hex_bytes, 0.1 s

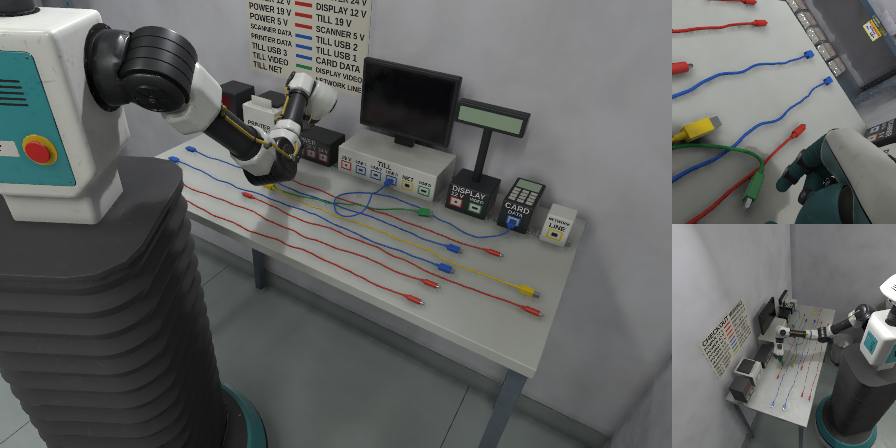R -118 646 1207, 6 99 13, -97 3 23, 16, tips 14 25 124, 16 69 127, 6 43 74, -10 41 65, -21 40 59. Base. Camera 695, 2 59 81, 100 -3 0

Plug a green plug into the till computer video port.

80481080284D79A8BAD2C800800800800800800800800800800800800800800800800800800
